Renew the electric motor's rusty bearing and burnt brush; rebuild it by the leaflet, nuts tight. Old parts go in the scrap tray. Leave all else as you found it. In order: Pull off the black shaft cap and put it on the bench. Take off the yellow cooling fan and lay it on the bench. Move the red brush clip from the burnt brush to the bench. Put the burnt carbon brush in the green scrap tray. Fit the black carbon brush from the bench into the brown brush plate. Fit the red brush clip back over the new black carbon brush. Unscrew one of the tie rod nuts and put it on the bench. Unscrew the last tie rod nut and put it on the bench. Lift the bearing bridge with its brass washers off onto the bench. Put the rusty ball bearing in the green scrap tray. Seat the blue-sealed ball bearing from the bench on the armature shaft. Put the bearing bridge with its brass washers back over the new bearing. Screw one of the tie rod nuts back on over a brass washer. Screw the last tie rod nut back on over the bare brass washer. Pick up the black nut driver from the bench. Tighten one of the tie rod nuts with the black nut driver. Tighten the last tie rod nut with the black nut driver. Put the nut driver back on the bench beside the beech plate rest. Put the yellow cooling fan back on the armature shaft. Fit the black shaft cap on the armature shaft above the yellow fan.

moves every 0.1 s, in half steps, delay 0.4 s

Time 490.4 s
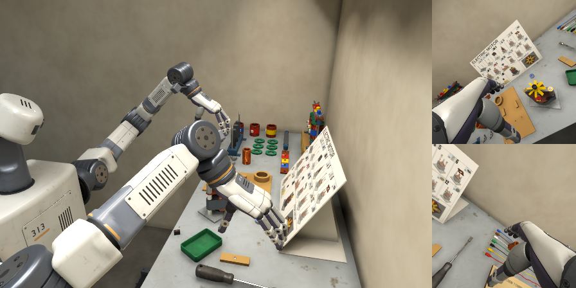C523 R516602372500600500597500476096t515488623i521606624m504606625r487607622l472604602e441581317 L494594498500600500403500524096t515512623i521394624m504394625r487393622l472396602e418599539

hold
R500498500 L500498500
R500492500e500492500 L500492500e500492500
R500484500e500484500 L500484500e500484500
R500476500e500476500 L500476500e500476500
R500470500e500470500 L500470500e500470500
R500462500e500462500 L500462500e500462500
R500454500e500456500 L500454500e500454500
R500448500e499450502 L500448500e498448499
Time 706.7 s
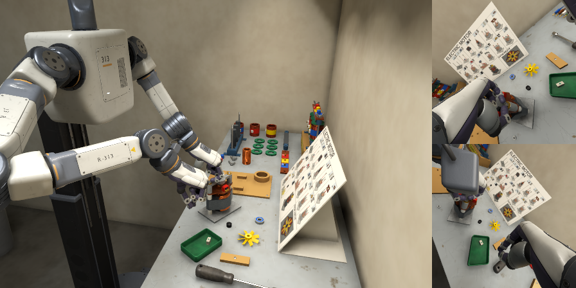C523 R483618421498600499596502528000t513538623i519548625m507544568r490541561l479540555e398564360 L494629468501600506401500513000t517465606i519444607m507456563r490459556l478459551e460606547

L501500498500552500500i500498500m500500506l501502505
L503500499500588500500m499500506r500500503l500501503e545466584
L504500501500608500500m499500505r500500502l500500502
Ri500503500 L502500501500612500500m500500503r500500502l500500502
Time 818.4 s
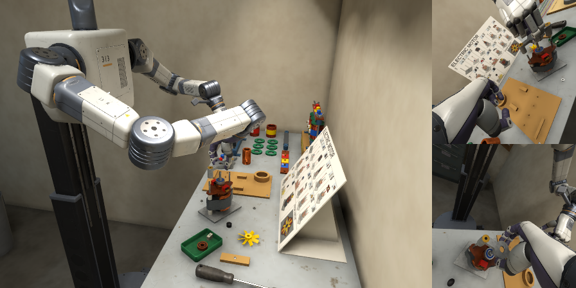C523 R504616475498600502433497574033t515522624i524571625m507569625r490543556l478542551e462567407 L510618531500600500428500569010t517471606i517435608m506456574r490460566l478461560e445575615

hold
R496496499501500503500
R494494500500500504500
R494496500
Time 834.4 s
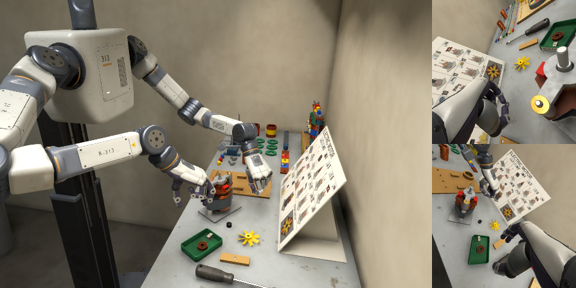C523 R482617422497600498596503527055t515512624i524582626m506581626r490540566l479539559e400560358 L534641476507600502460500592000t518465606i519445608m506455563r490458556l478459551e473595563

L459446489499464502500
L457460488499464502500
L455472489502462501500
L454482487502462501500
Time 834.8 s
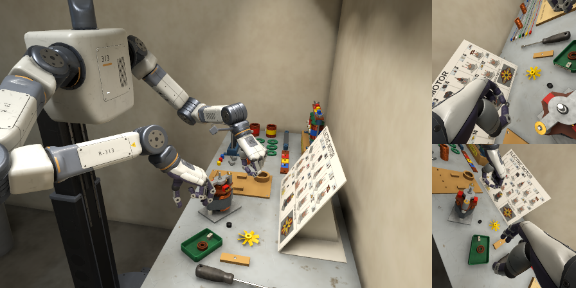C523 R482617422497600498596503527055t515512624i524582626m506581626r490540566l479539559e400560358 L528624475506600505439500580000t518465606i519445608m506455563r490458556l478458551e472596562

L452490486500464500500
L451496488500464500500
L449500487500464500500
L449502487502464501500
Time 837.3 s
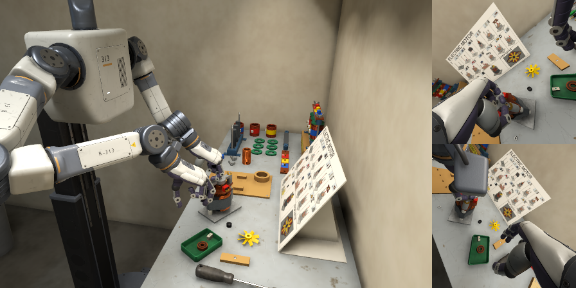C523 R482617422497600498596503527055t515512624i524582626m506581626r490540566l479539559e400560358 L494627468501600507401500512000t518465606i519445608m506455563r490458556l478458551e451610543

L501500498
hold
L499502497
hold
L500502500
hold
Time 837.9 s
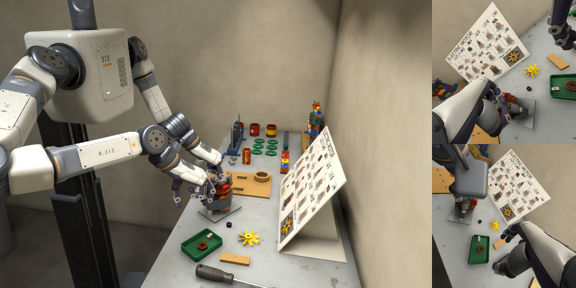C523 R482617422497600498596503527055t515512624i524582626m506581626r490540566l479539559e400560358 L494628467501600507401500512000t518465606i519445608m506455563r490458556l478458551e451610542

hold
hold
Lt500497498i500503498
L500502500t500500501i500501500
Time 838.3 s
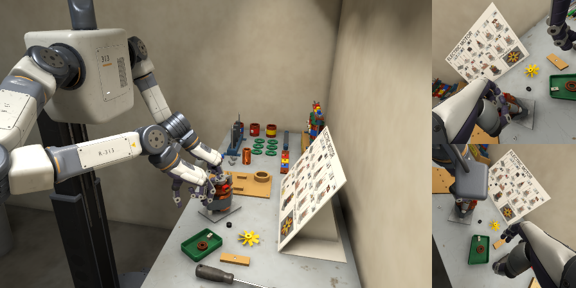C523 R482617422497600498596503527055t515512624i524582626m506581626r490540566l479539559e400560358 L494628467501600507401500512000t518465606i519445608m506455563r490458556l478458551e451610542

Lt500502500i500498500
Lt500505501i500495500
Lt500504500i499492500m500501503r500501502l500501502
Lt500502500m500501507r500501504l501502503
Lm500502507r501503505l501502506
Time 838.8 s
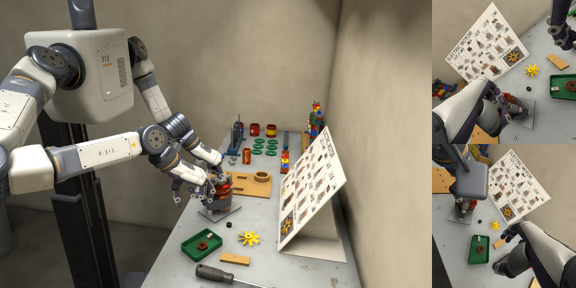C523 R482617422497600498596503527055t515512624i524582626m506581626r490540566l479539559e400560358 L494628467501600507401500512000t518465606i519446608m506455563r490458556l478458551e451610542

Lm500500506r500501506l501500504
Lm500500504l500500502
Lm500499503r500499503l500500502
L500502500m500500502r500500502
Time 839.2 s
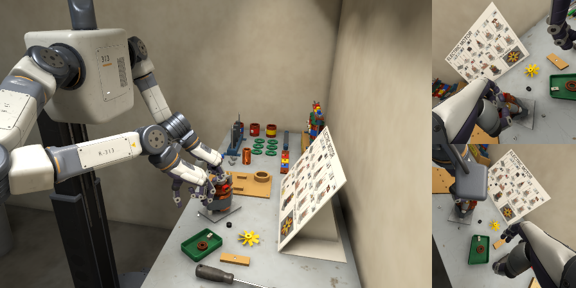C523 R482617422497600498596503527055t515512624i524582626m506581626r490540566l479539559e400560358 L494628467501600507401500512007t518469607i518438608m506456568r490459559l478460553e451610542

L497504501r500500502
Lt499495500i500505500m500500501l501501502
Lr500500501
Lt500496500i501505500
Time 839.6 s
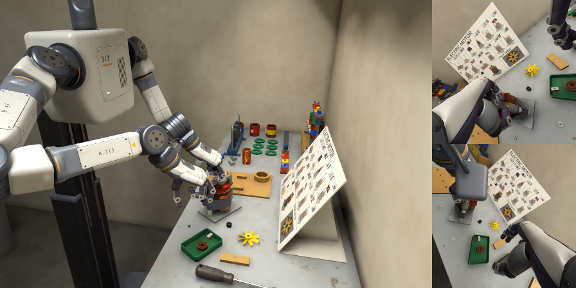C523 R482617422497600498596503527055t515512624i524582626m506581626r490540566l479539559e400560358 L494628467501600507401500512007t518469606i518438608m506456573r490460564l478460557e451610542

Lt500498500i501505500
Li500505500
Lt500504500i500505500
Lt500501499i500502499
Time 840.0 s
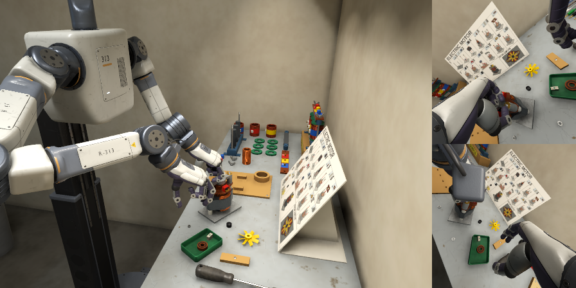C523 R482617422497600498596503527055t515512624i524582626m506581626r490540566l479539559e400560358 L494629467501600507401500512001t517465606i518442608m506457574r490460566l479461559e451610543

Lt501497498i501504497m500500498r500500498l500499498
Lt500496500i500501499m499500500r500499500l500499500
Lt500496501i500500501m500500501r500500501l500500501
L500500500500522500500t500497501r500500501
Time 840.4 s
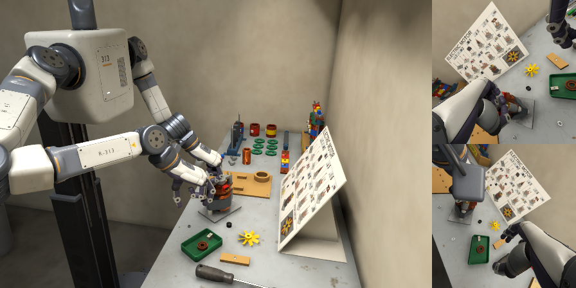C523 R482617422497600498596503527055t515512624i524582626m506581626r490540566l479539559e400560358 L494629467501600507401500512000t517465606i519447608m506457574r490460566l479461560e451610543

L501502498500564500500t500496500
L503502499500598500500t500499499i500502499l500500499e551474592
L502502501500610500500t501497497i501505497m500500497r500500498l500500498
L502502501500612500500t501496497i501506497r500500497l501500497
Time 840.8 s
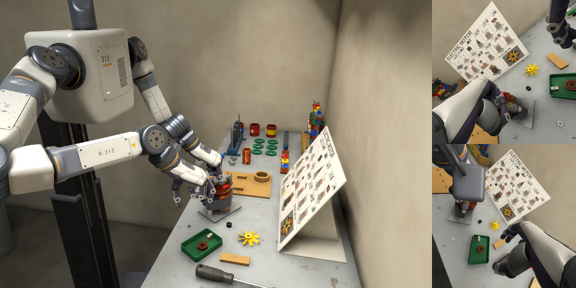C523 R482617422497600498596503527055t515512624i524582626m506581626r490540566l479539559e400560358 L494629467501600507401500513000t517462606i519448608m506457574r490460566l479461560e451610544

L501502498499612502500m500500497r500500497
L501502498499612502500t501495498i501505498m500500497r500500497l501499497
L498500499499612502500t501494497i501505497m500500497r500500497
L500500500499612502500i501506497m500500497r500500497l500500498
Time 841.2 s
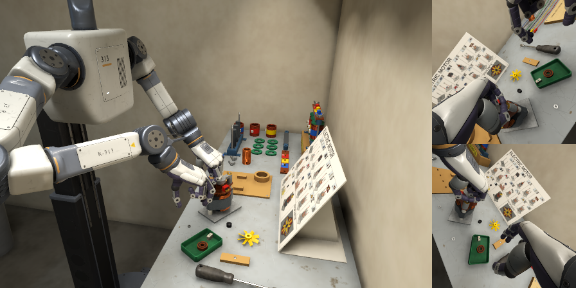C523 R482617422497600498596503527055t515512624i524582626m506581626r490540566l479539559e400560358 L494629467505600506429500570000t518460605i519449607m507457573r490460565l478461559e462603561

L503502499499612502500m500500497r500500497l500500498
L503500499497588501500m500500497l500500498
L501500498497548501500m500500497r500499497l500499498
Lm500500497l500499498
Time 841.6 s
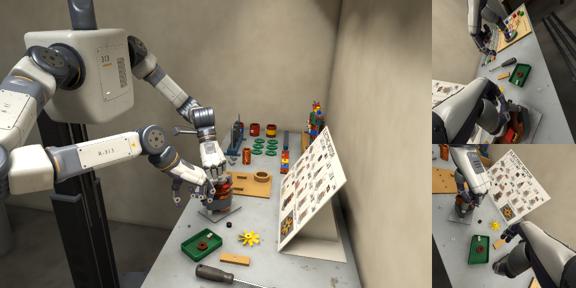C523 R482617421497600498596503527055t515512624i524582626m506581626r490540566l479539559e400560358 L494629466508600501499499600000t518460606i519449607m507457569r490460561l479460555e477590568

hold
Lm500499498r500499499l500499499
hold
Lt500497498i500501498m500500502r500500501l500500501
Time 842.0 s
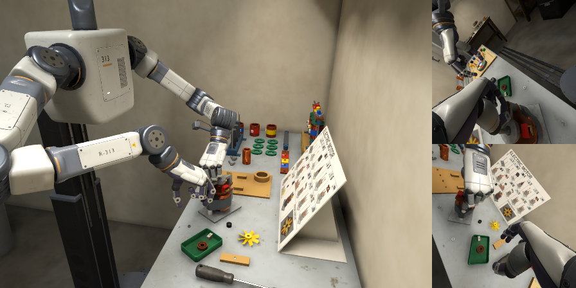C523 R483617421497600498596503527055t515512624i524582626m506581626r490540566l479539559e400560358 L494629465507600497547500588000t518460606i519450607m507456565r490459558l479460553e483585565

Lt500504500i499493500m500501507l500500503
Lt500509502i499488501m500501506r500501506l501502506
Li499489501l500501504
Lt500506501i499493501m499500502
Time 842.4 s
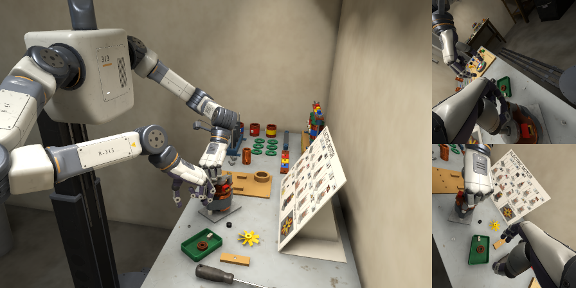C523 R482617422497600498596503527055t515512624i524582626m506581626r490540566l479539559e400560358 L494629466507600497547500588000t518460606i519450607m507456564r490459557l478459552e483585565

Lm499500505r500500502l500500502
Lt500501499r500500502
L500498500m500500502
L500490500500498500500m500499501r500500502
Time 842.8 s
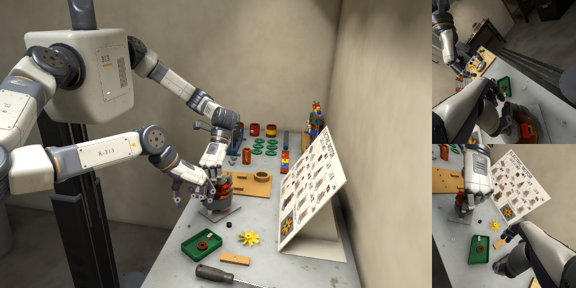C523 R482617422497600498596503527055t515512624i524582626m506581626r490540566l479539559e400560358 L494629466507600497547500588006t518468607i518437608m507457570r490460563l478460557e483585565

L500482500500494500500l500501501
L500484500500484500500
L499492502500472500500
L499496502500458500500l501500500
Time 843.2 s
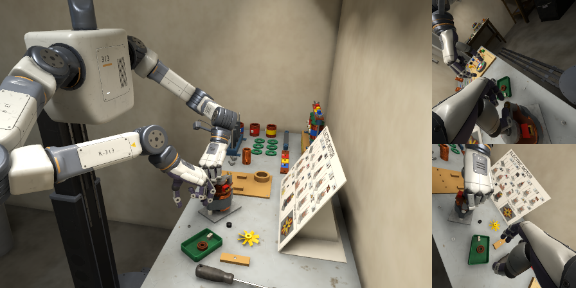C523 R482617421497600498596503527055t515512624i524582626m506581626r490540566l479539559e400560358 L494628466507600497547500588008t518469606i518436608m506457574r490460565l478460559e483585565

L499496502500448500500
L500496500500442500500
L499498502500436500500
L499498502500434500500
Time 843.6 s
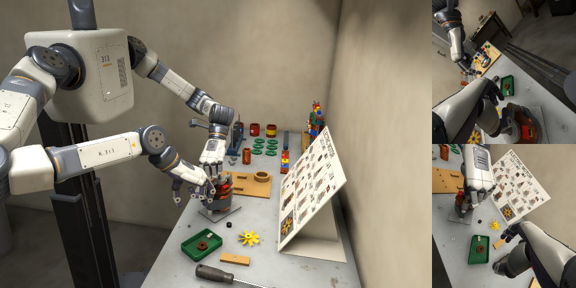C523 R482617421497600498596503527055t515512624i524582626m506581626r490540566l479539559e400560358 L494626466507600498530500596008t518469606i518436608m506456574r490460566l478461559e481586568

L498496499500434500500
L500496500500432500500
L500496500500432500500
L500498500500434500500
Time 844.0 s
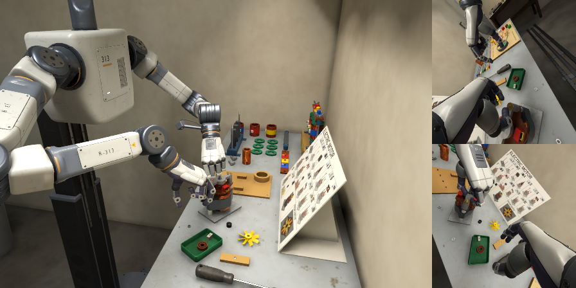C523 R482617422497600498596503527055t515512624i524582626m506581626r490540566l479539559e400560358 L494625466507600501487500599008t518469606i518436608m506456574r491460566l479461559e476591569

L500498500500434500500
L500498500501434498500
L500498500503436499500
L500498500502438501500
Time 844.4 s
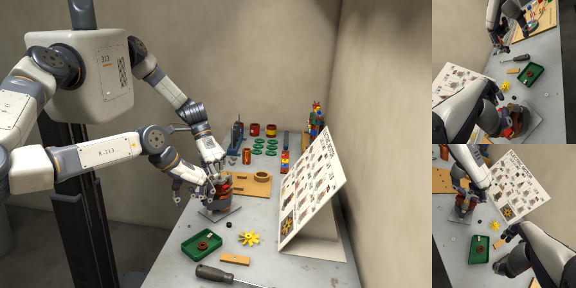C523 R482617422497600498596503527055t515512624i524582626m506581626r490540566l479539559e400560358 L494624466505600504443500582008t518469606i518436608m506456574r491460566l479461559e468599564

L500498500502442501500
L500498500501450498500
L500498500501458498500
L499498502502466501500
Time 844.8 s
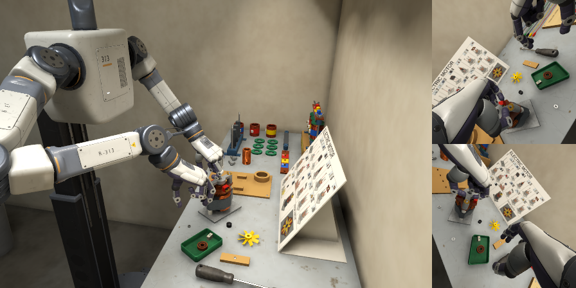C523 R482617422497600498596503527055t515512624i524582626m506581626r490540566l479539559e400560358 L494624467503600506413500549008t518469606i518436608m506456574r491460566l479461559e462605554

L501498503502472501500
L502506501500482500500
L500514500
L500512500
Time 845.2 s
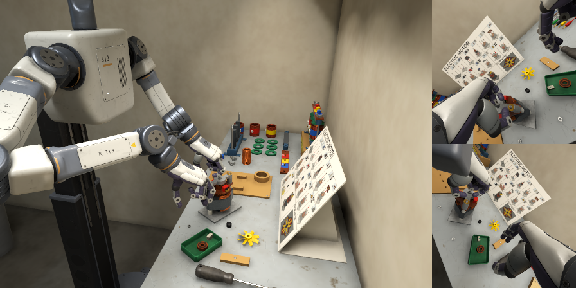C523 R482617422497600498596503527055t515512624i524582626m506581626r490540566l479539559e400560358 L494623467501600507402500520008t518469606i518436608m506456574r491460566l479461559e457607545

hold
hold
hold
L500506500t500499500i500501500
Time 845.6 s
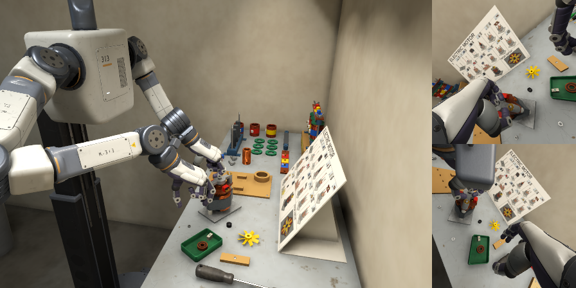C523 R482617422497600498596503527055t515512624i524582626m506581626r490540566l479539559e400560358 L494625467501600507401500512008t518469606i518436608m506456574r491460566l479461559e456608543

L499510502
L499514502
L500514500
L500512500
L500508500
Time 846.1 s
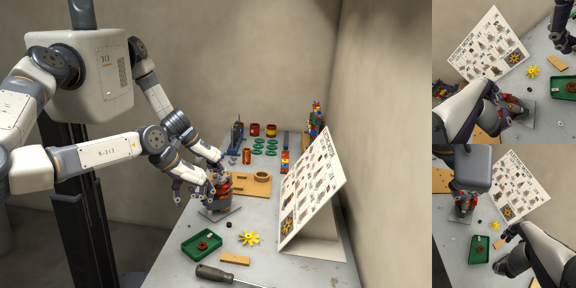C523 R482617421497600498596503527055t515512624i524582626m506581626r490540566l479539559e400560358 L494626467501600507401500512007t518469606i518437608m506456574r491460566l479461559e455608544

L500504500
hold
hold
Lt500496500i501505500
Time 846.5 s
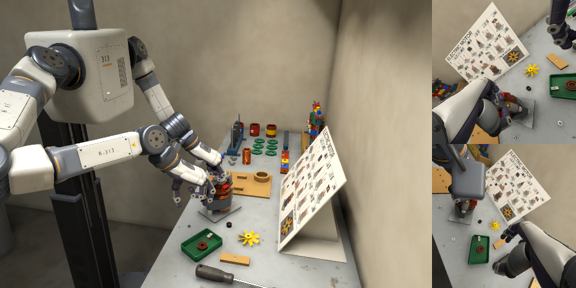C523 R482617422497600498596503527055t515512624i524582626m506581626r490540566l479539559e400560358 L494628467501600507401500512007t518468606i518437608m506456574r491460566l479461559e455609544

hold
Li501505500
Lt500498500i500505500
Li500505500
Lt500503500i500505500
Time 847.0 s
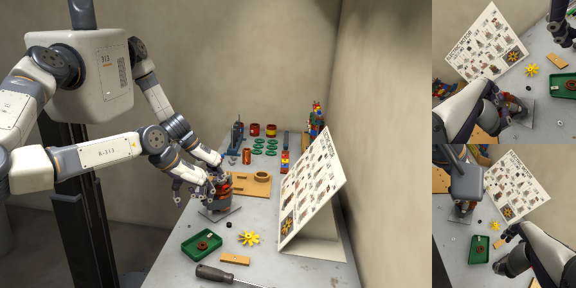C523 R482617422497600498596503527055t515512624i524582626m506581626r490540566l479539559e400560358 L494629467501600507401500512004t518467606i518439608m506456574r491460566l479461559e455609545

Lt500502500i500501499
Lt500498499i501503498m500500499r500500499l500500499
Lt500496500i501503499m500501500r499500500l500500501
Lt500495500i500503500m500500501
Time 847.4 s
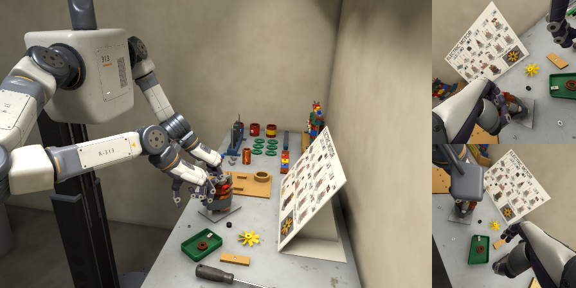C523 R482617422497600498596503527055t515512624i524582626m506581626r490540566l479539559e400560358 L494629467501600507401500512000t518464606i519445608m506456574r491460566l479461559e455609545

Lt500496501i499499501m500500501r500500501l500500501
Lt500496500
L500502500t500499499i500501500
Lt501498497i501504498m500500498r500500498l500500498
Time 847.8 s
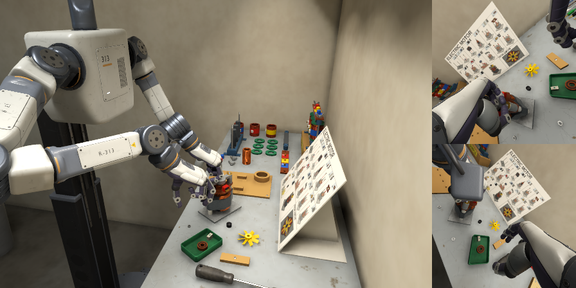C523 R482617422497600498596503527055t515512624i524582626m506581626r490540566l479539559e400560358 L494629467501600507401500512000t518463606i520448607m506457574r490460565l479461559e455609544

L502504501502522501500m500500497r500500497
L503502499502564501500t501497498i501504498m500500497l501500497e533482564
L503500499500598500500i500504499m500500497r500500497
L502500501498610499500t500496499m500500497r500500497l501499497
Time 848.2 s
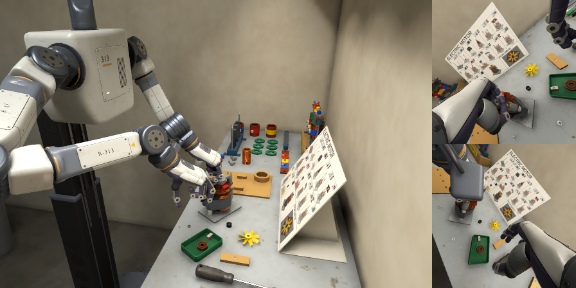C523 R482617422497600498596503527055t515512624i524582626m506581626r490540566l479539559e400560358 L494629467501600507401500512000t517461606i519448608m506456575r490460566l479461560e455609544

L500502500497612501500t500495498i501504498m500500497r500500497e562444590
L500502500499610502500t500494497i501505497m500500497r500500497l500500498
L501502498499612502500t501493497i501506497m500500497r500500497l500500498
L499502497499612502500m500500497l500500498
